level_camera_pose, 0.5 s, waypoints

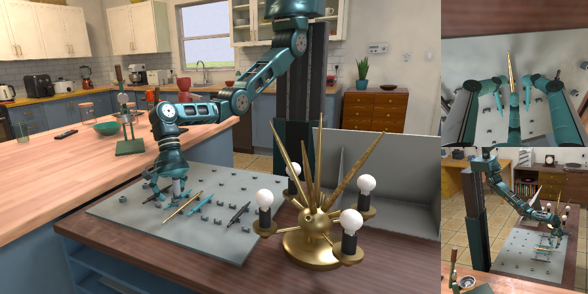R -168 397 749, -13 98 13, -43 -17 88, 31, tips 0 -23 152, 21 12 153, -21 12 152. Base. Camera 481, -2 31 95, 100 6 0
R458599437487598513457483588031t500500500i500500500m500500500 B500500500

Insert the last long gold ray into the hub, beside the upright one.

R457601439476597497419482555031t500499500
